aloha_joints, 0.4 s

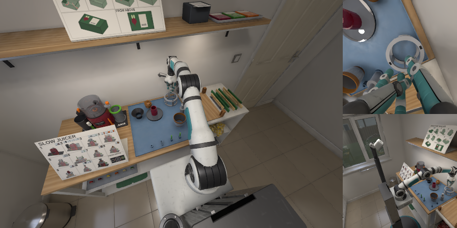R joints 10 60 47 5 72 74, 779 -103 186, 1 8 -100, 8 -99 -8, 35, tips 0 26 130, 26 -4 156, 14 21 156, -12 22 155, -26 -2 155. Torso joints 777. Base. Head -20 52. Camera 15 160 857, 58 -21 -79, -34 -94 0
[0.174, 1.055, 0.824, 0.090, 1.263, 1.288, 0.22, 0.000, 0.026, 0.130, 0.026, -0.004, 0.156, 0.014, 0.021, 0.156, -0.012, 0.022, 0.155, -0.026, -0.002, 0.155, 0.777, 0.000, 0.000, 0.000, -0.349, 0.907]

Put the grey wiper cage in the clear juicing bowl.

[0.161, 1.182, 0.752, 0.006, 1.206, 1.422, 0.22, 0.000, 0.026, 0.130, 0.025, -0.004, 0.156, 0.014, 0.021, 0.156, -0.012, 0.022, 0.155, -0.027, -0.002, 0.156, 0.777, 0.000, 0.000, 0.000, -0.348, 0.907]
